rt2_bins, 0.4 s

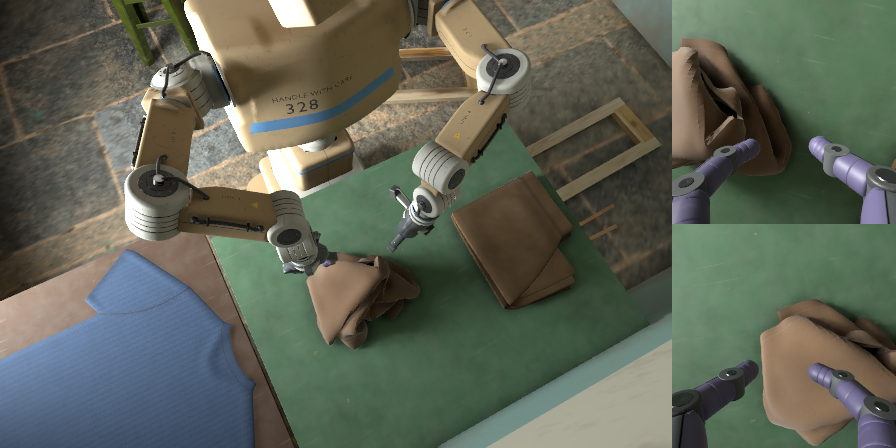R 394 -181 141, 0 11 -99, 22 97 11, 42, tips 0 -30 146, 0 29 147. L 425 37 140, 0 -14 -99, -28 95 -13, 41, tips 0 30 146, 0 -28 146. Base. Camera 635 -255 1159, -29 15 -94, 44 90 1

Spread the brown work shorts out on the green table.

0 135 113 110 130 130 121 169 128 128 128 128 128 128 124 112 111 125 135 176 170 128 128 128 128 128 128 128 128 128
